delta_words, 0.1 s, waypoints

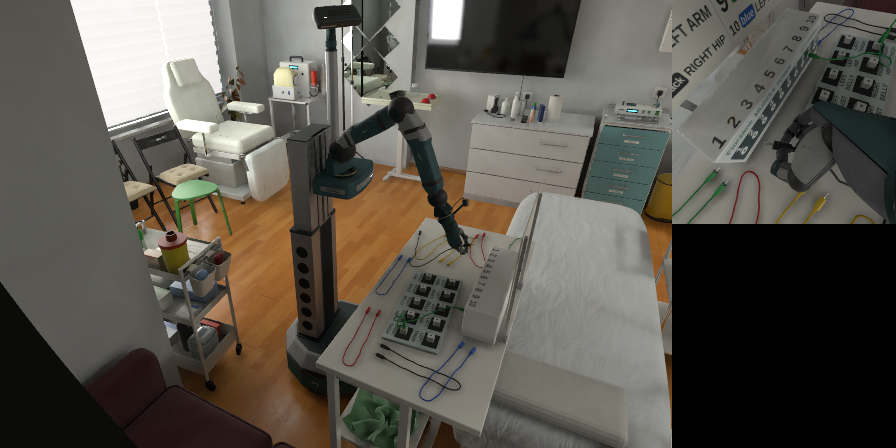R 493 932 1435, 69 69 23, -25 52 -82, 1, tips 17 35 106, 20 56 107, 7 45 63. Base. Camera 1915, -1 49 87, 100 3 0

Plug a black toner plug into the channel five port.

R left 11 up 1 near 41 tipaway 3 cw 6 tipleft 3 close 1t502511494i501489493m500499501
